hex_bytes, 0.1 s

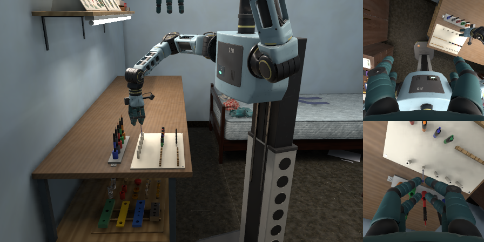R -211 493 1318, 0 100 0, 44 0 -90, 5, tips 19 -11 131, 19 10 131, -19 11 131, -19 -11 131. L -39 -6 1007, 0 100 0, -32 0 95, 112, tips 19 66 131, 19 -66 131, -19 -66 131, -19 66 131. Base. Camera 614, 0 35 94, 100 0 0

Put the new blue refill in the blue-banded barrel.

800800800800800800FFF8008107FF8007EC8008007F080080081B801800800800800800800000800800800800800800800800800800800800800800800
